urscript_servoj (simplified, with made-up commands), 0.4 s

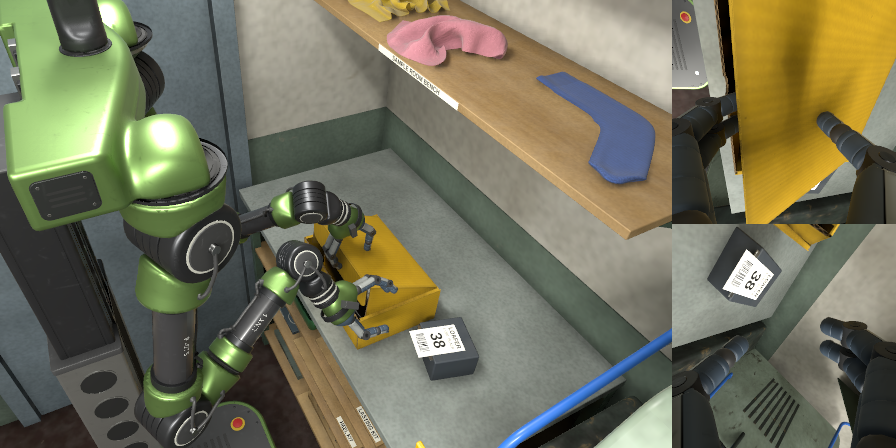R joints -23 -20 138 -38 -103 -9, 451 -204 1091, 88 -13 -46, 44 60 67, 67, tips 0 -43 145, 12 41 146, -12 41 146. L joints -35 1 119 -28 -76 -149, 491 15 1042, 21 0 -98, 98 0 21, 68, tips 0 40 146, 12 -45 146, -12 -45 146. Torso joints 737. Base. Camera 17 -794 1975, 35 66 -67, 90 -44 2
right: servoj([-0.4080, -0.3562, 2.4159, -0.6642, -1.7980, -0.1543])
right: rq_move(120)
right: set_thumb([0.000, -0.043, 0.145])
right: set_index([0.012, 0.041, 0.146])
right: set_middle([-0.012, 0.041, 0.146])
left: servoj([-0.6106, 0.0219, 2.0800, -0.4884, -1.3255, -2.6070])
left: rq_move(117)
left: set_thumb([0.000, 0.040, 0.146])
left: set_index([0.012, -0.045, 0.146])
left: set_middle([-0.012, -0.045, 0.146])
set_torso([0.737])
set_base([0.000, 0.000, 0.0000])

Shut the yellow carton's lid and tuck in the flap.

right: servoj([-0.2269, -0.2623, 2.3354, -0.4004, -1.8594, 0.0180])
right: set_thumb([0.000, -0.042, 0.145])
right: set_index([0.012, 0.042, 0.146])
right: set_middle([-0.012, 0.042, 0.146])
left: servoj([-0.6716, -0.1010, 2.0724, -0.6506, -1.1177, -2.4439])
left: rq_move(147)
left: set_index([0.012, -0.040, 0.146])
left: set_middle([-0.012, -0.041, 0.146])
set_base([0.000, 0.000, 0.0003])
